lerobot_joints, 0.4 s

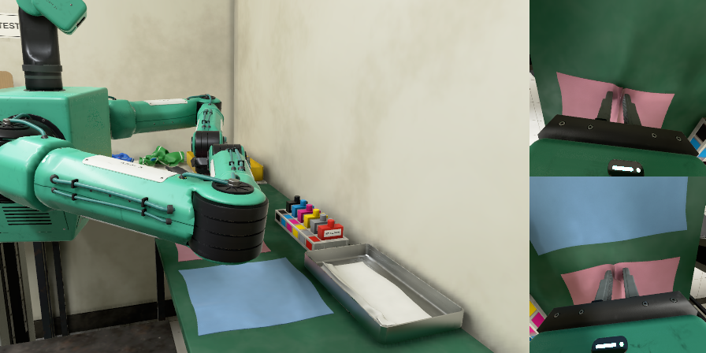R joints 83 29 -89 121 84 -91 -11, 436 -57 14, -1 0 -100, -98 -21 1, 20. L joints 91 42 -99 133 85 -84 14, 396 136 13, 0 1 -100, 98 21 1, 20. Torso joints 503. Base. Camera 409 -997 428, 12 96 -25, 99 -11 2
{"right_j1.pos": 82.9, "right_j2.pos": 29.3, "right_j3.pos": -89.0, "right_j4.pos": 121.1, "right_j5.pos": 83.6, "right_j6.pos": -90.9, "right_j7.pos": -10.5, "right_grip.pos": 18, "left_j1.pos": 91.5, "left_j2.pos": 41.7, "left_j3.pos": -99.1, "left_j4.pos": 133.0, "left_j5.pos": 84.9, "left_j6.pos": -83.9, "left_j7.pos": 13.7, "left_grip.pos": 18, "t1.pos": 502.6, "forward.pos": 0.0, "left.pos": 0.0, "turn_left.pos": 0.0}

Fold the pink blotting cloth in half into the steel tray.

{"right_j1.pos": 82.7, "right_j2.pos": 29.3, "right_j3.pos": -89.2, "right_j4.pos": 121.0, "right_j5.pos": 83.4, "right_j6.pos": -90.8, "right_j7.pos": -10.6, "right_grip.pos": 11, "left_j1.pos": 91.2, "left_j2.pos": 41.7, "left_j3.pos": -99.2, "left_j4.pos": 132.8, "left_j5.pos": 84.6, "left_j6.pos": -83.7, "left_j7.pos": 13.5, "left_grip.pos": 11, "t1.pos": 502.1, "forward.pos": 0.1, "left.pos": 0.0, "turn_left.pos": 0.0}
